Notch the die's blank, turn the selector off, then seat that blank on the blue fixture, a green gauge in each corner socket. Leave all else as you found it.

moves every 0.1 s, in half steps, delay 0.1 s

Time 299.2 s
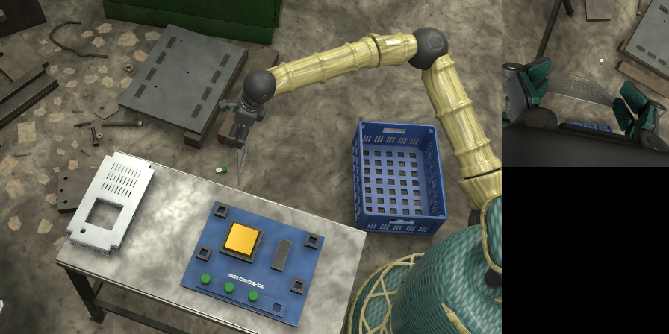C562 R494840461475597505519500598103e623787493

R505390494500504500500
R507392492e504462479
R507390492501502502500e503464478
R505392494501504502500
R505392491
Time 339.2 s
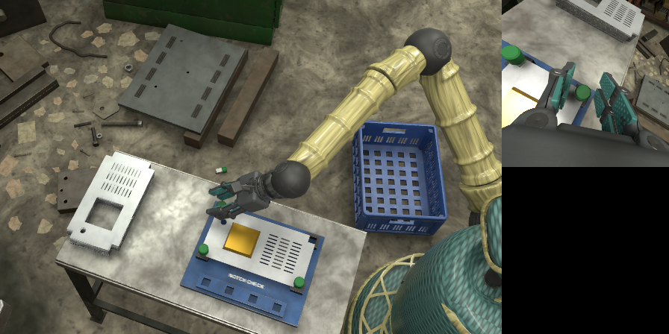C562 R483816387428569505507500600043e610763468

R516450508
R519456531
R520474555500498500500
R520488578
R520496594500498500500
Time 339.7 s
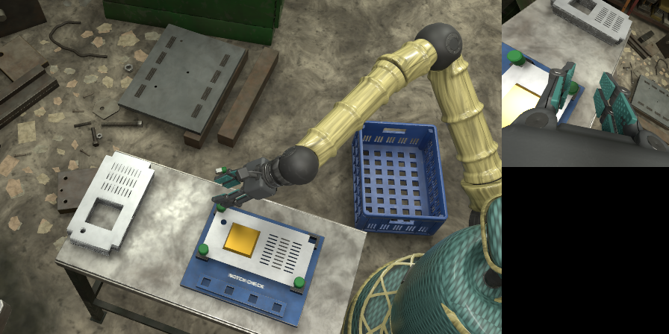C562 R487807393428569505507500600043e618761471

R520500601500498500500e555538564
R520500601500498500500e555542561
R520500601500498500500
R520500601501498502500
R520504604
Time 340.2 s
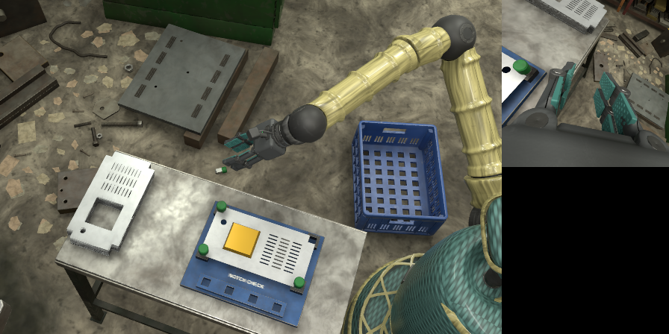C562 R493806420427569503504500600043e633771487

R519508602500498500500
R518516598500498500500
R515526587501498502500
R511536575501498502500
R509546567501498502500
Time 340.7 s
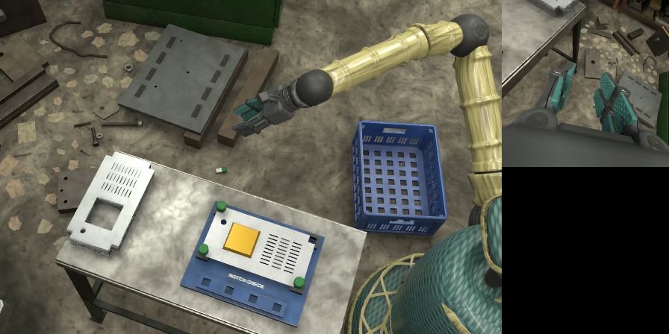C562 R498810447426568502502500600043e648782499

R506556556500498503500e525548529
R503566546500498503500e519552528
R501578537500498503500
R499588534500498503500
R497592535501498504500
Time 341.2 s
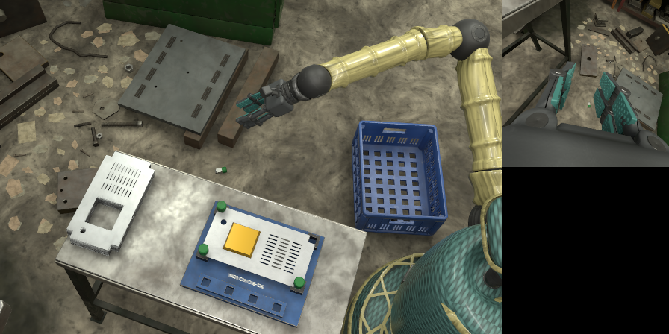C562 R500826461425566500500500600043e655795506

R499582531501498504500
R501542514
hold
hold
hold
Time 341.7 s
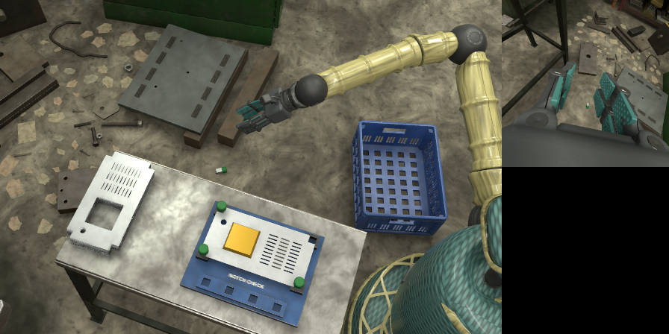C562 R500842467423564499499500600043e657802509

hold
hold
hold
hold
hold
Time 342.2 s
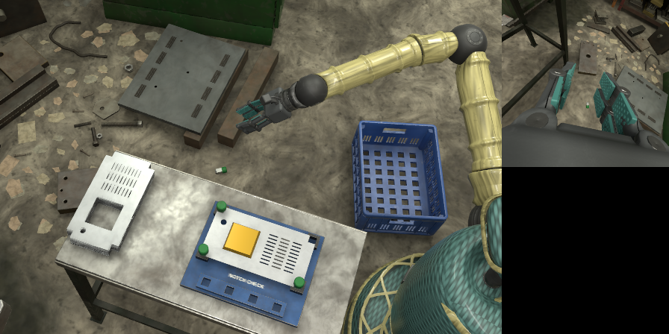C562 R500842467423564499499500600043e657802509

hold
R499500498
R496508501
R486522505497498500500
R477540510496496501500
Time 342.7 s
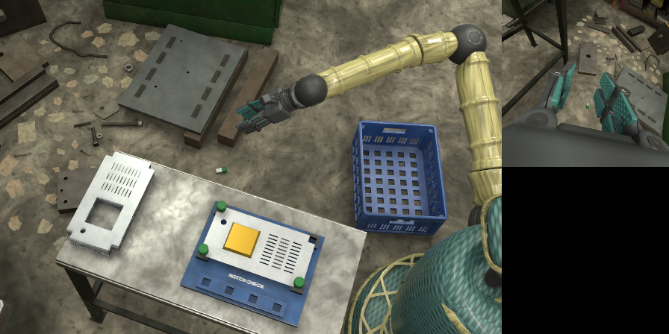C562 R499842467423564499499500600043e657802509

R470558513494496502500e480518503
R462576517492494503500e474520502
R458594520491494505500e468526502
R455612527489494506500e464536503
R457624533491494507500e462546504
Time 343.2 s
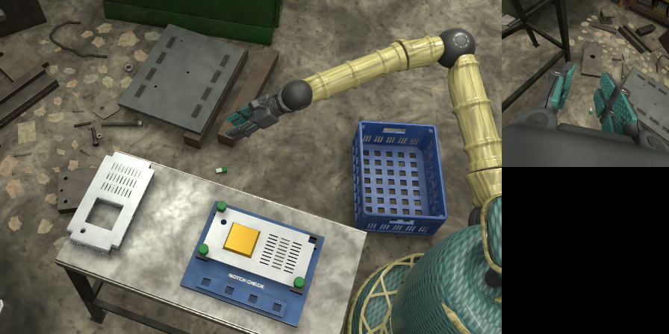C562 R490860472422562491494506600043e650808510

R460638536492496509500e458548502
R465646540493496511500e457550500
R473650544494496512500e456554499
R483656546495498514500e458558498
R494656548498500514500e456562496
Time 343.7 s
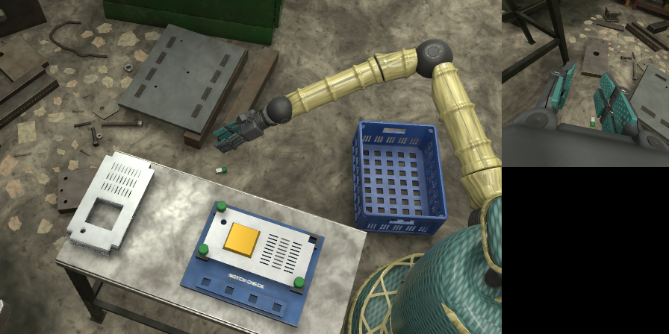C562 R480898482418555483489513598043e638821510

R502652549501500514500e459560494
R510644548504498515500e461562492
R516632546507498515500e465562491
R524620540508500514500e474562492
R527608535507500512500
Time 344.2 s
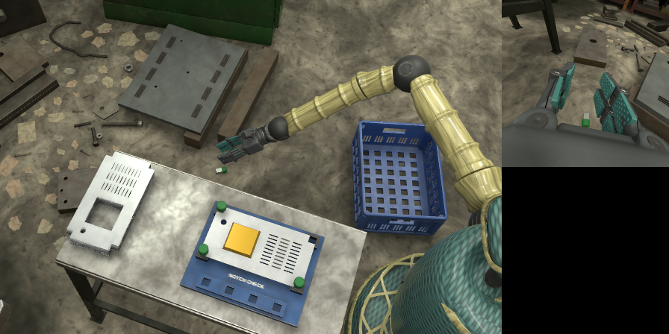C562 R481938494412543482485510598043e626837508

R528594529507500512500e484554492
R527578522507500509500e477540490
R524558517507498509500e483532491
R518546514505498506500e489526493
R512528509504500505500e494516495
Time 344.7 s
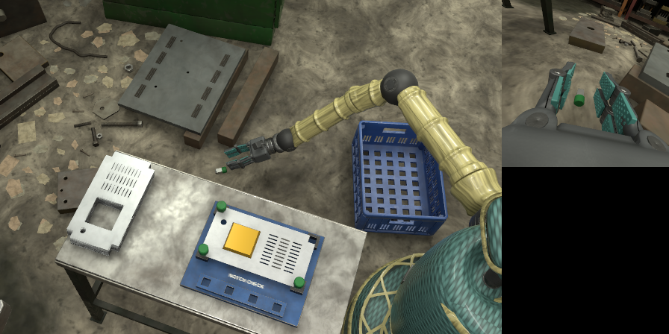C562 R489962501408535483483502599043e621851506

R508516504
hold
hold
hold
hold
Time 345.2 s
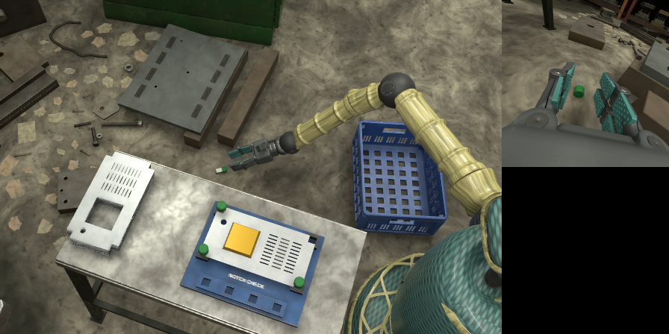C562 R491966502407533484483500599043e620853505

hold
hold
hold
hold
R488516497
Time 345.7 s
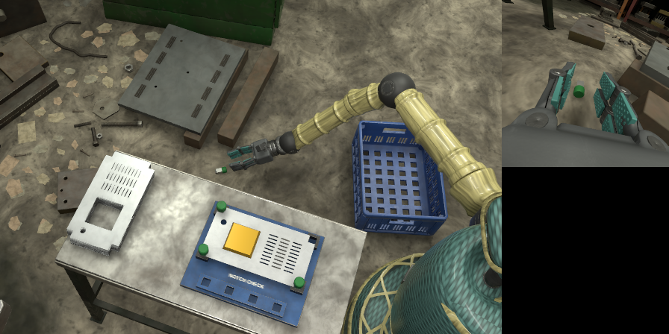C562 R490966502407533484483500599043e620853505

R472532494500498500500
R470536491
R475528497501500502500
R480524498
R485522497
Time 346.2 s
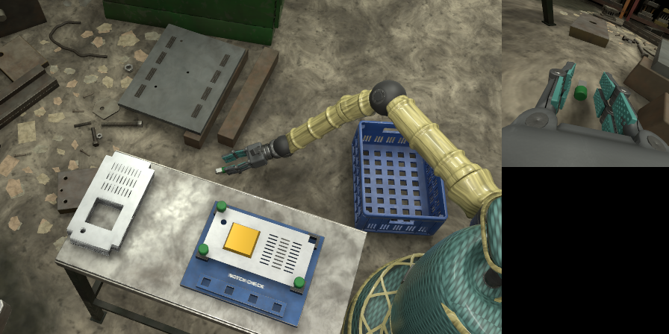C562 R484974501407533483482500598043e612861501

R489516496
R493516498500500500500
R496508501
hold
hold
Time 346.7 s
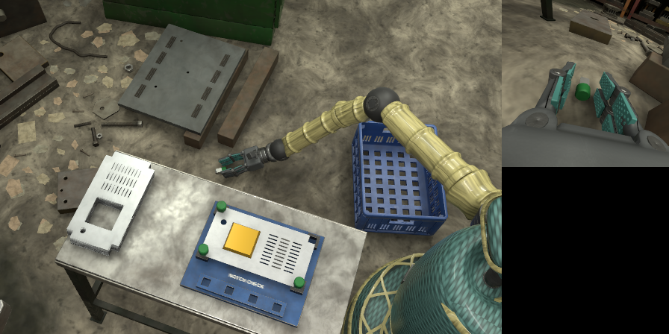C562 R482977500407533483482500598043e610864499

R500500500
hold
hold
hold
hold
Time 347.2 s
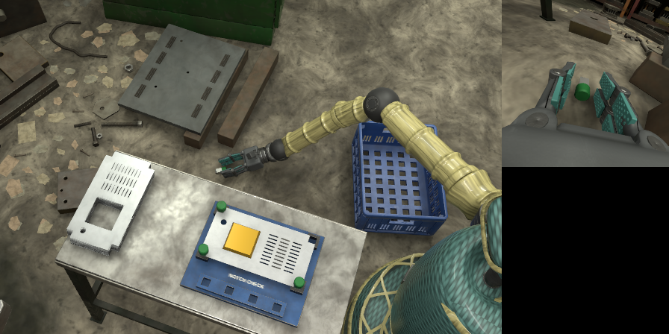C562 R482977501407533483482500598043e610864499

hold
hold
R500500500500500500460
R500500500500500500460
R500498500500500500460
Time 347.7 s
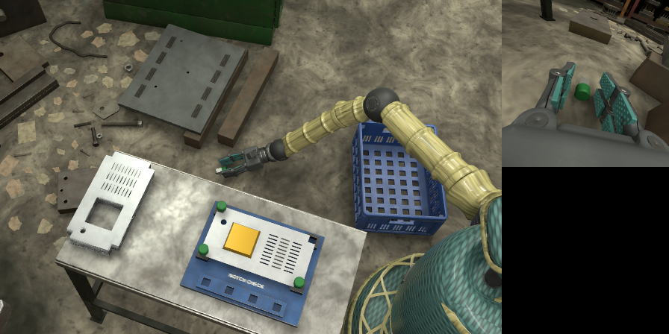C562 R482977501407533483482500598042e610864499

R500498500500500500473
hold
hold
R502494499
R506480501
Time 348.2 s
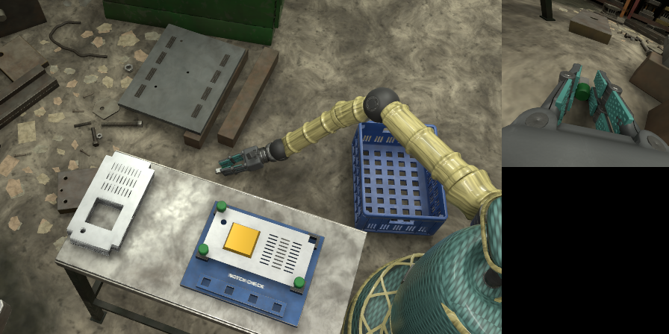C562 R482977501407533483482500598024e610864499

R510466503
R512458503
R511460501
R510460503
R510466503
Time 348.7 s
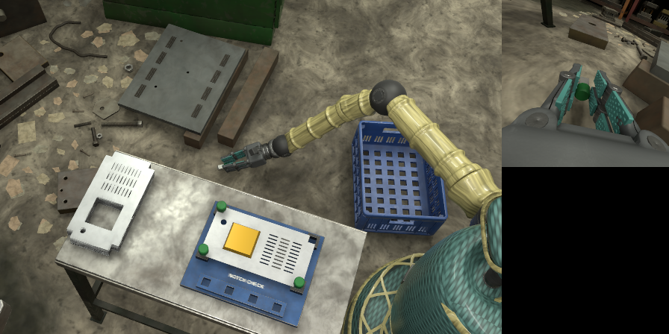C562 R484969501407533483482500598024e615858502

R506480501
hold
R500500500
hold
hold
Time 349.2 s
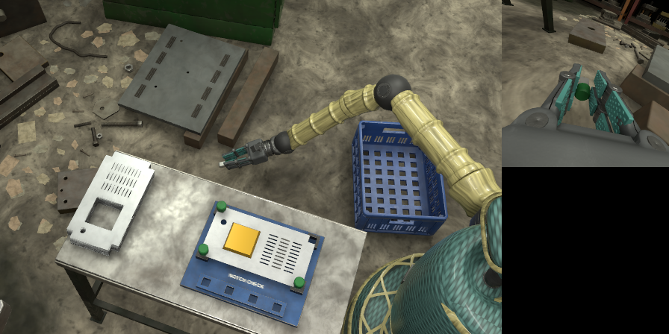C562 R486965501407533483482500598024e617854504

hold
hold
hold
R500492497
R506456485500502497500e515456509
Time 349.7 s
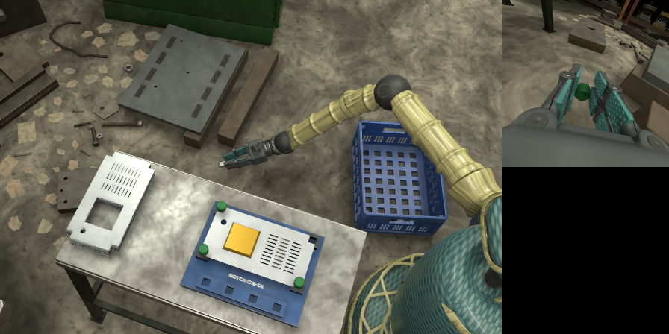C562 R486965501407533483482500598024e617854504

R512414470502502493500e533426520
R515392463503502490500
R515398461500502490500
R512394460501502492500e529404505
R513394462501502492500
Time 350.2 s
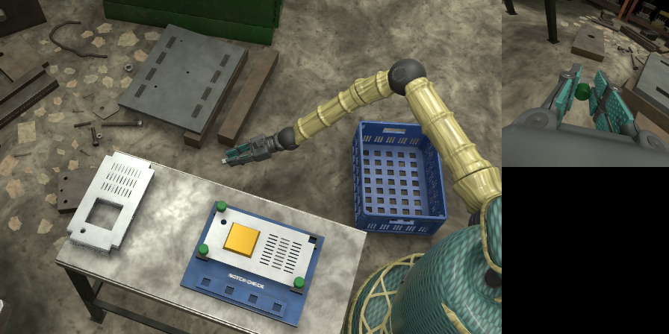C562 R488945494409538486485500599024e626837508

R515394461501502492500
R515394461501502492500
R515394461503500490500
R515398463501498489500
R516394465501498489500
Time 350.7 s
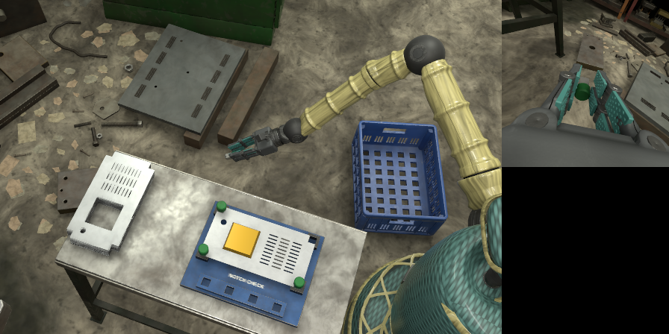C562 R493917484412546488487500599024e629806503

R519394465503496488500
R519392465503494488500
R520394467503492488500
R520394467503490488500
R521394468503488488500
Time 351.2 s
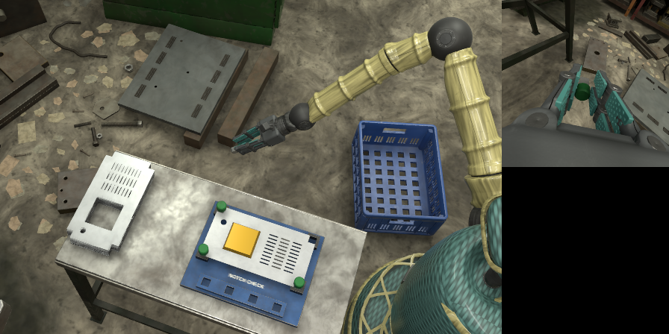C562 R498885474418556486482499598024e640776493

R521396471503488488500e573484509
R523394472503488488500e566488507
R524396469502486486500e556488504
R524396469503486485500e548486500
R523396464505486486500e539484495
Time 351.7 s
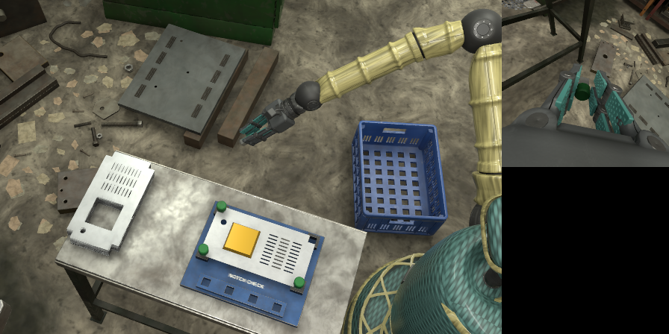C562 R504860466427565479472499596024e654771493

R525398463505486486500e530478489
R525398460506486485500
R525398458508484484500
R526400455508484484500
R526404452508484484500
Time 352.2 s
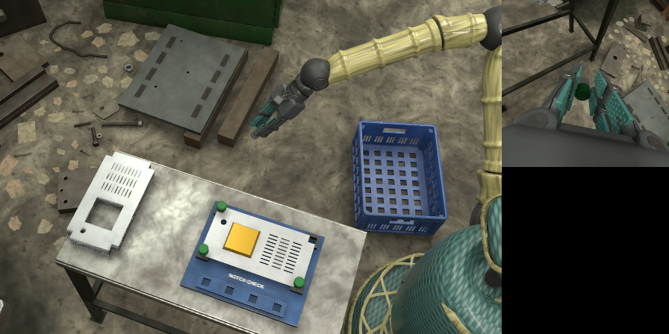C562 R511833456440575474459499591024e662764489

R526408449509484483500e497458464
R528416445511484481500e491458462
R528424438512482483500e484478477
R527436434512482483500e478482479
R526448429514482482500e474468467
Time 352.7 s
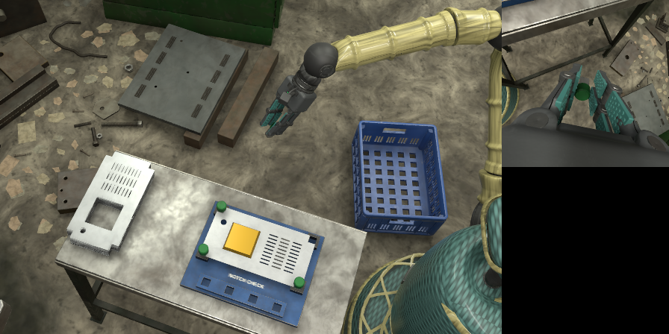C562 R518809441456586474446498584024e662755482

R527456418516480482500e470462458
R527470411518478484500e461478469
R527480405518478484500e457480468
R527490401519478482500
R529496394521476484500
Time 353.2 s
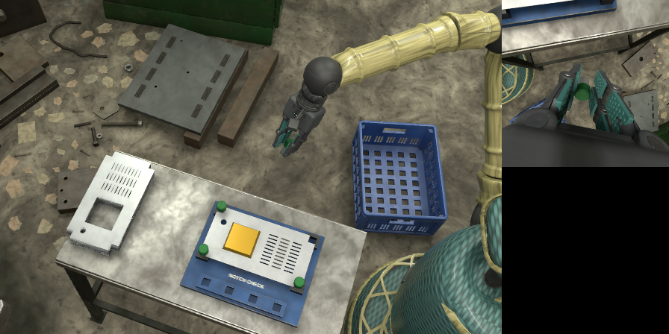C562 R526800419474595481431496572024e653748473

R527502395521476484500
R526504396519476482500e438482452
R526502394521476484500e433486450
R526506396521478484500
R528502392521476484500
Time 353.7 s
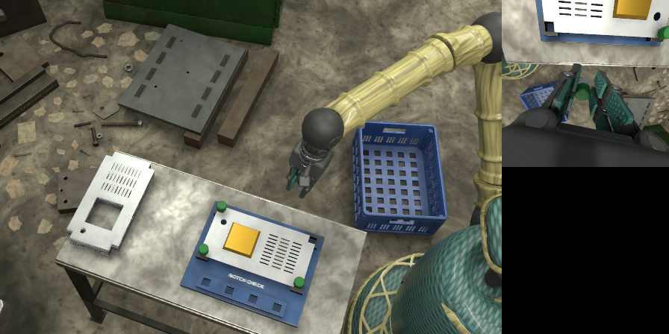C562 R533800391492600497416495553024e639740458

R526504396521476484500
R521506413517482486500e438494447
R518512428514486489500e439508467
R511528456508490491500
R508538474504494495500
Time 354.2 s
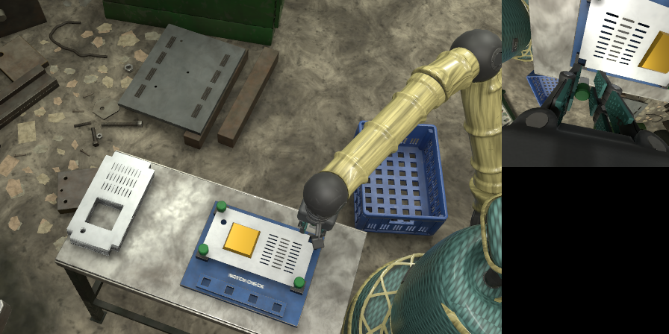C562 R539802366504599514407499536024e624736441

R503542490
R500540500
R500524500
R500508500
hold
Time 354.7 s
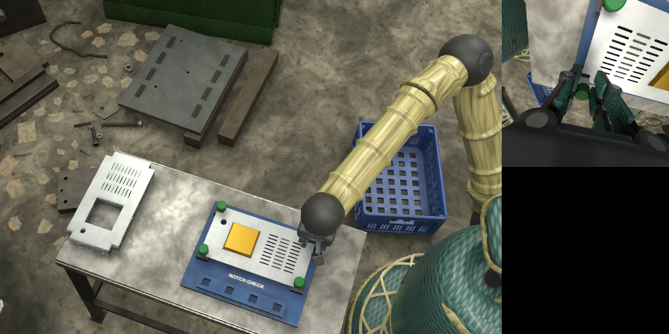C562 R540811362506599516406501533024e619737440

hold
hold
hold
hold
hold
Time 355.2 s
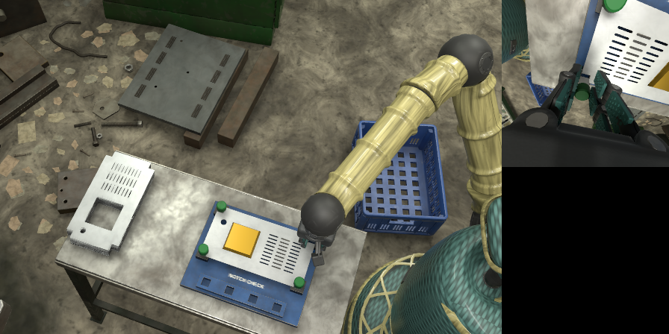C562 R540811362506599515406500533024e619737440

hold
hold
hold
hold
hold
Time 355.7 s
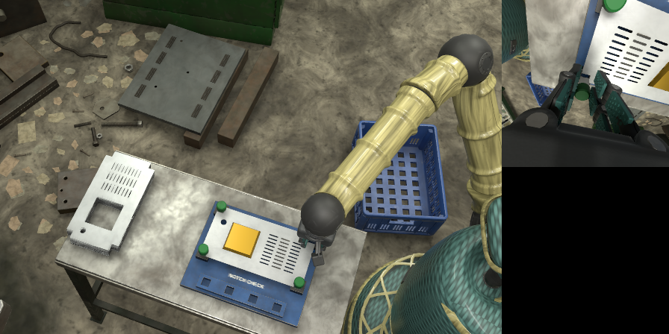C562 R540811362506599515406500533024e619737440

hold
R500502500
R498506501
R498508501
R498508501
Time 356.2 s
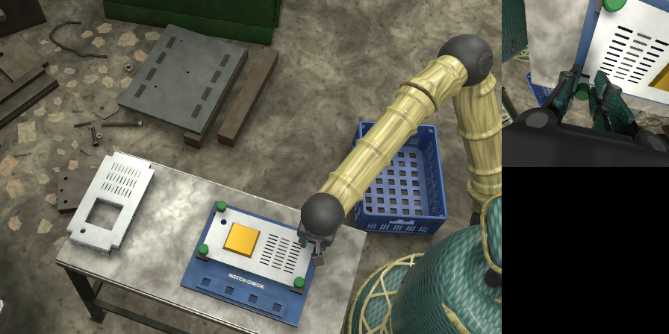C562 R540812362506599515406501533024e619738440

R500506500
R500506500
R500508500
R500508500
R500510500
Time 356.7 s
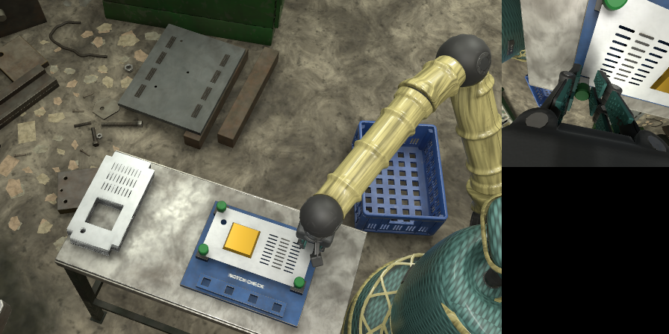C562 R540814363506599515406501533024e618738440

R502512499
R500514500
R499512498
R499508498
hold
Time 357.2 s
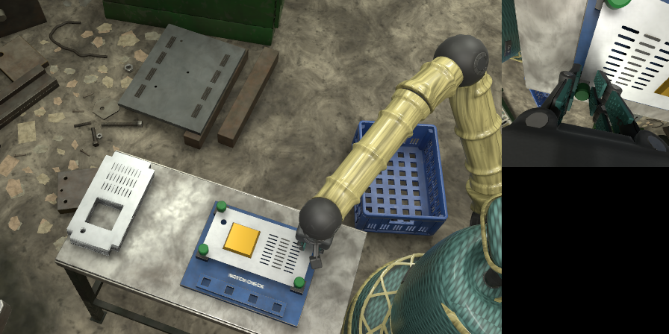C562 R540818363506599516406501533024e617739440

hold
hold
hold
hold
hold
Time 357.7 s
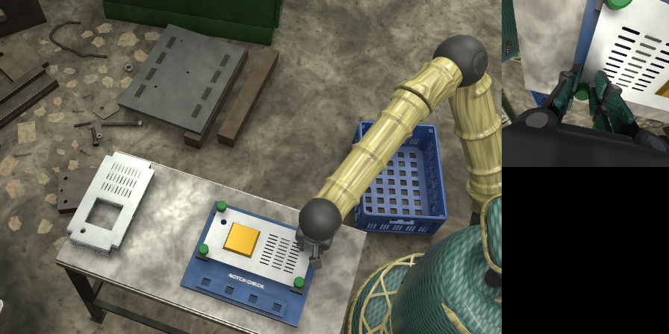C562 R540818362506599515406501533024e617739440

R500500500500498500538
hold
hold
hold
R500498500
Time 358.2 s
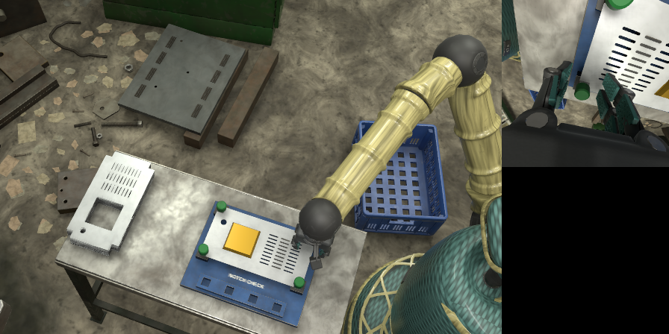C562 R540818362506599515405500532062e617739441

R500478500
R500456500500502500500
R501448502497504502500
R502454506494508505500
R503460513489516509500
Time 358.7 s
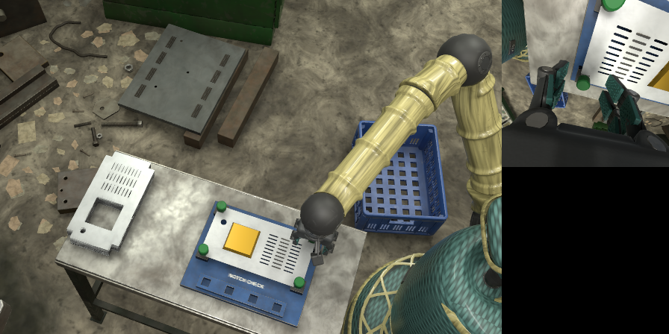C562 R540811363505599514406500534062e619738441

R501464517486522511500
R500466520483524514500e550496532
R502466519481524515500e551496533
R502466519481524515500
R500468520480524513500e537514547
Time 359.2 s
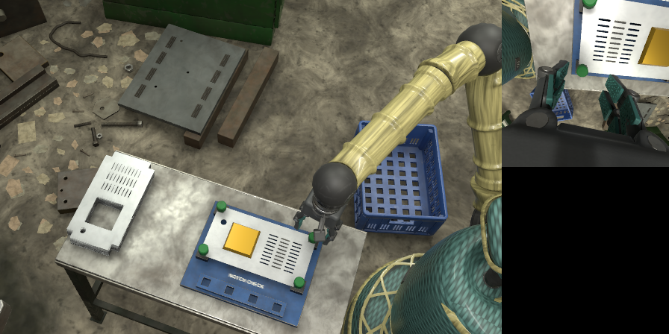C562 R540799367494600499416496554062e634736450

R502468519481524512500e526528556
R500468520483524514500e531524549
R502466519481524515500
R502466519481524515500
R502468519480524513500
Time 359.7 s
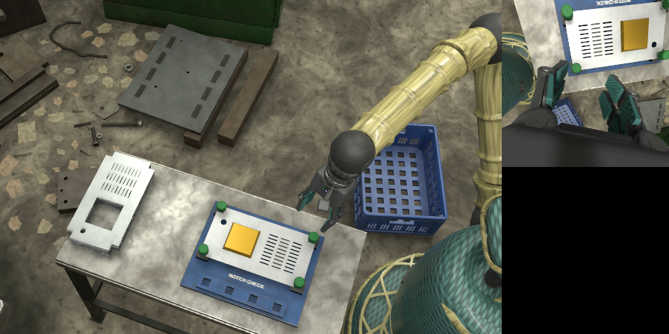C562 R541791372481597486429497571062e642741460

R501470517481522512500
R500480513489514509500
R500492503
hold
hold
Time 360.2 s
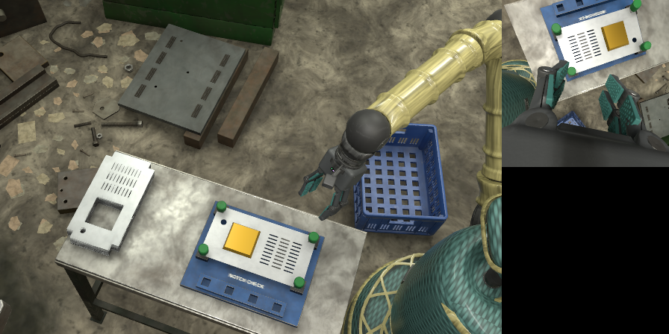C562 R541785376470593478441500581062e651742465

hold
hold
hold
hold
hold
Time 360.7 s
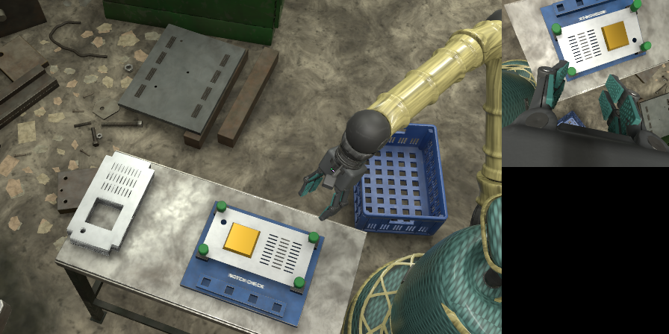C562 R541785376470593478441500581062e651742465

hold
hold
hold
hold
hold
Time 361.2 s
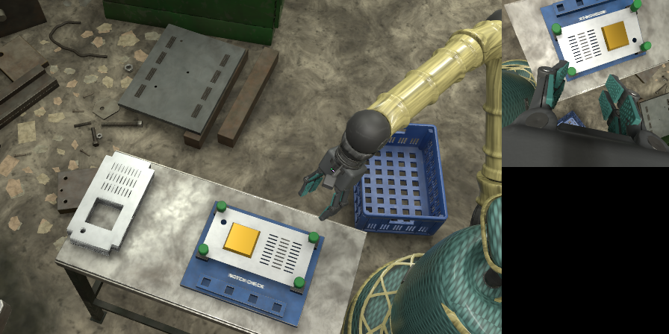C562 R541785376470593478441500581062e651742465

hold
hold
hold
hold
hold
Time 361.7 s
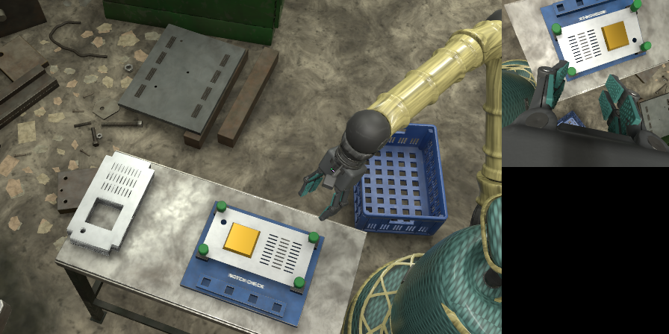C562 R541785376470593478441500581062e651742465

hold
hold
hold
hold
hold
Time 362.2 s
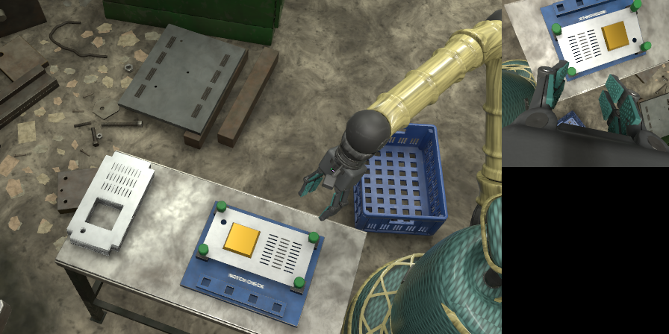C562 R541785376470593478441500581062e651742465

hold
hold
hold
hold
hold
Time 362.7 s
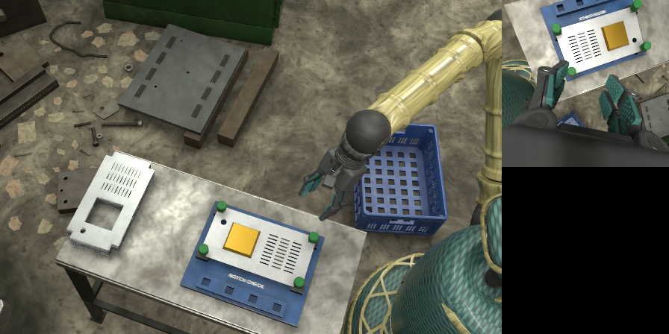C562 R541785376470593478441500581062e651742465

hold
hold
hold
hold
hold
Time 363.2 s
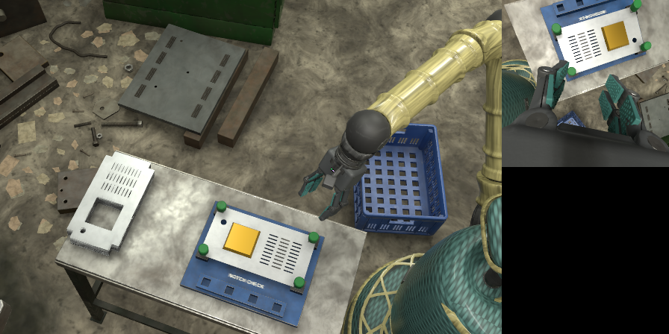C562 R541785376470593478441500581062e651742465

hold
hold
hold
hold
hold
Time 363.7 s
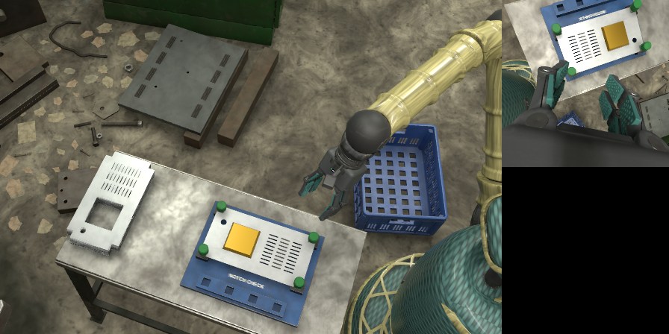C562 R541785376470593478441500581062e651742465

hold
hold
hold
hold
hold
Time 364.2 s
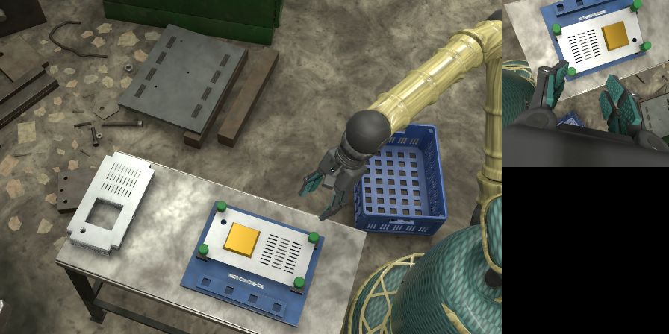C562 R541785376470593478441500581062e651742465

hold
hold
hold
hold
hold
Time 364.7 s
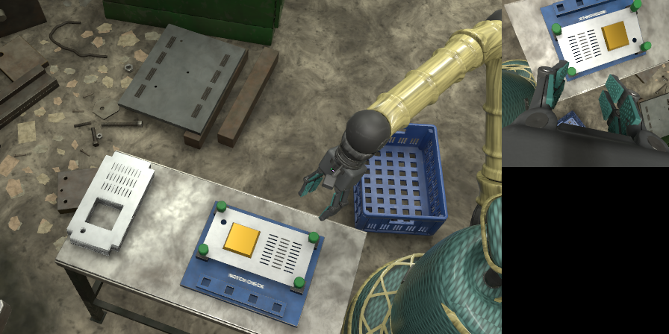C562 R541785376470593478441500581062e651742465

hold
hold
hold
